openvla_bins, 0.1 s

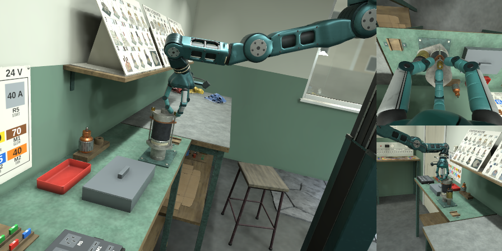R -45 -55 947, -18 93 31, -59 15 -79, 23, tips 0 -20 153, 18 10 153, -16 9 152. Base. Camera 462, 18 -94 -31

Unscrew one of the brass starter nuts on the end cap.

128 128 128 128 128 128 26 128 130 128 126 127 128 130 127 128 128 128 128
